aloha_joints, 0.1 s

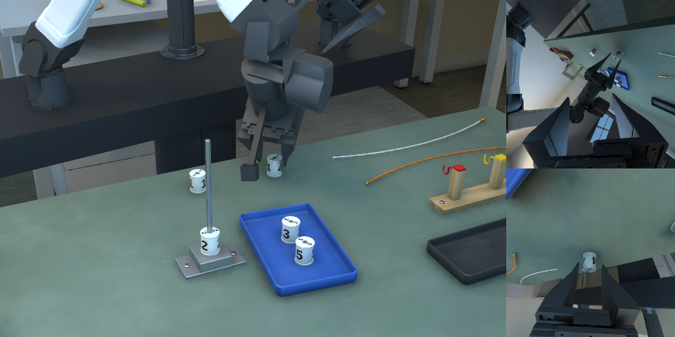R joints 34 37 95 53 55 -98, 345 -33 32, -38 43 -82, -75 -66 1, 40. L joints 22 -28 149 3 49 23, 266 83 197, 34 -84 -43, 51 54 -67, 75. Camera 1138 -552 555, -74 45 -50, 51 86 1
[0.385, -0.489, 2.600, 0.061, 0.862, 0.409, 1.00, 0.596, 0.651, 1.654, 0.931, 0.965, -1.716, 0.53]

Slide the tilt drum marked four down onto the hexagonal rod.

[0.385, -0.489, 2.600, 0.061, 0.862, 0.409, 1.00, 0.604, 0.656, 1.675, 0.896, 0.964, -1.699, 0.45]
